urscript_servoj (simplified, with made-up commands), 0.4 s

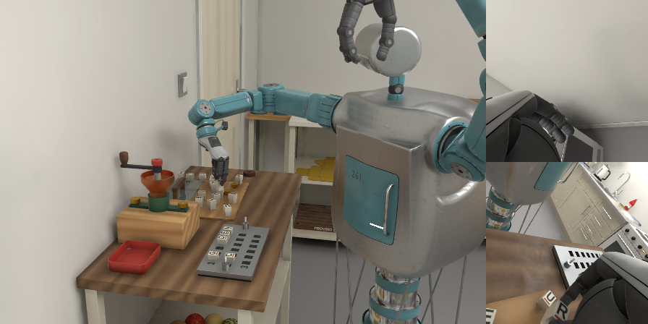R joints 111 88 -106 100 126 -79 -83, 377 -407 958, 0 0 -100, 1 100 0, 9, tips 15 30 124, 16 63 125, 7 44 63. L joints 147 41 -74 69 -90 115 -150, 451 300 1406, 0 0 -100, -100 0 0, 45, tips 15 -17 124, 21 -77 125, 4 -77 125. Torso joints 278. Base. Camera 985 899 1471, -45 -84 -30, -89 47 1
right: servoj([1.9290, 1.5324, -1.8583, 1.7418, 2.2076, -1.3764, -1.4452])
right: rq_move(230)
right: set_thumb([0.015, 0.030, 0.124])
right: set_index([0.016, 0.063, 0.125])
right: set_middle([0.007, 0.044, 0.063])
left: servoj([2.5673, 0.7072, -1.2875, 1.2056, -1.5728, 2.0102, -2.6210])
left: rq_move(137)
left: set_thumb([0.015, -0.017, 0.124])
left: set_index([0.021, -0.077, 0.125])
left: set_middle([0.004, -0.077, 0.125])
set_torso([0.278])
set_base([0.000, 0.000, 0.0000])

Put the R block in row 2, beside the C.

right: servoj([1.9157, 1.5387, -1.8323, 1.8971, 2.1050, -1.1204, -1.0363])
right: rq_move(255)
right: set_thumb([0.016, 0.042, 0.120])
right: set_index([0.017, 0.052, 0.121])
left: rq_move(136)
left: set_index([0.021, -0.076, 0.125])
set_base([0.000, 0.000, -0.0001])
